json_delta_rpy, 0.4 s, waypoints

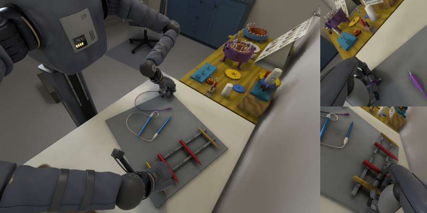R 559 -234 16, -6 3 -100, 47 88 0, 0, tips 18 37 105, 19 57 108, 7 44 63, -10 42 57, -22 41 51. L 424 166 4, 5 -4 -100, -59 -81 0, 0, tips 17 -37 105, 19 -55 107, 6 -43 65, -9 -41 58, -21 -40 52. Base. Camera 607 -390 603, -24 60 -76, 89 44 7

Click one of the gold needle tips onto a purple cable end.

{"right": {"position": {"x": -2.1, "y": 10.6, "z": 25.4}, "rotation": {"roll": -0.2, "pitch": -5.0, "yaw": -2.1}, "thumb": {"thumb_x": 3.2, "thumb_y": 21.0, "thumb_z": -14.0}, "index": {"index_x": 5.3, "index_y": -21.0, "index_z": -16.0}, "middle": {"middle_x": 0.0, "middle_y": 0.2, "middle_z": 0.0}, "ring": {"ring_x": -0.2, "ring_y": -0.6, "ring_z": 0.1}, "little": {"little_x": 0.4, "little_y": 0.1, "little_z": -0.1}}, "left": {"position": {"x": 2.2, "y": -2.4, "z": 17.4}, "rotation": {"roll": -1.5, "pitch": -3.0, "yaw": -4.2}, "thumb": {"thumb_x": 3.6, "thumb_y": -19.6, "thumb_z": -12.9}, "index": {"index_x": 5.0, "index_y": 20.0, "index_z": -16.0}, "middle": {"middle_x": 0.0, "middle_y": -0.5, "middle_z": -1.7}, "ring": {"ring_x": -1.0, "ring_y": -0.9, "ring_z": -0.8}, "little": {"little_x": 0.1, "little_y": -0.5, "little_z": -1.2}}}
